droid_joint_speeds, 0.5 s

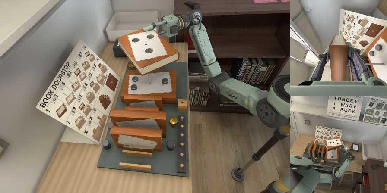R joints 46 57 -14 91 -82 82 56, 807 -125 1134, 59 81 0, 1 -1 -100, 40. Torso joints 607. Base. Camera 424 522 1570, 37 -53 -76, -88 -47 -10

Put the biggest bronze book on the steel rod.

[-0.01, -0.09, -0.01, 0.03, 0.00, -0.03, -0.02, 0.75, 0.000, 0.000, 0.000, 0.000]
